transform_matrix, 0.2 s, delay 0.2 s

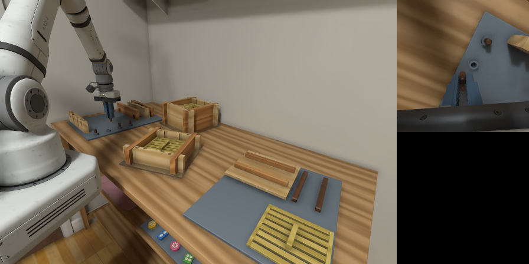R 535 205 98, 0 1 -100, -11 99 1, 11. Base. Camera -182 -508 413, 87 31 -39, 35 -94 2
matrix: -0.994 -0.107 0.005 0.535 -0.107 0.994 0.006 0.205 -0.006 0.005 -1.000 0.098; gripper: 0.011
base: 0.000 0.000 0.000

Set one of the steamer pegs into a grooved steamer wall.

matrix: -0.996 -0.091 -0.001 0.536 -0.091 0.996 -0.001 0.102 0.001 -0.001 -1.000 0.133; gripper: 0.000
